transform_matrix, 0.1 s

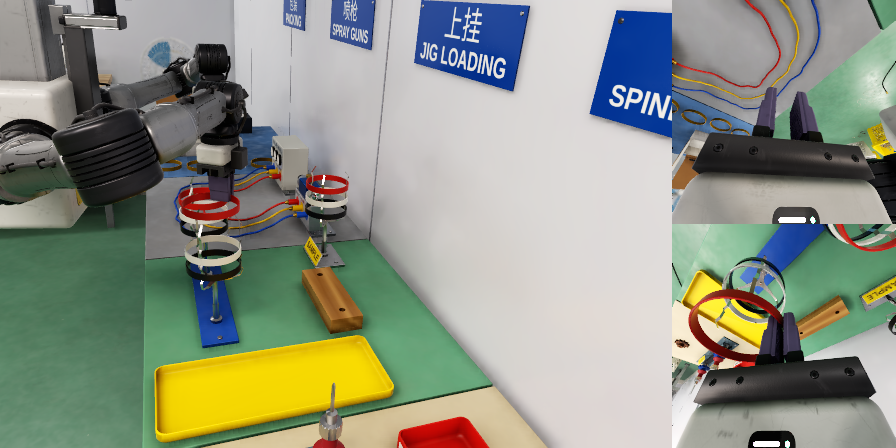R 385 -201 268, 0 0 -100, 36 93 0, 5. L 340 260 289, 0 -1 -100, -77 -64 0, 20. Camera 447 -1135 623, 16 90 -41, 99 -15 6
right matrix: -0.935 0.355 0.002 0.385 0.355 0.935 0.001 -0.201 -0.002 0.002 -1.000 0.268; gripper: 0.005
left matrix: 0.641 -0.768 0.001 0.340 -0.768 -0.641 -0.007 0.260 0.006 0.004 -1.000 0.289; gripper: 0.020

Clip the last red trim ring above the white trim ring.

right matrix: -0.935 0.355 -0.010 0.385 0.355 0.935 0.002 -0.202 0.010 -0.002 -1.000 0.261; gripper: 0.000
left matrix: 0.641 -0.767 0.001 0.340 -0.767 -0.641 -0.007 0.260 0.006 0.004 -1.000 0.289
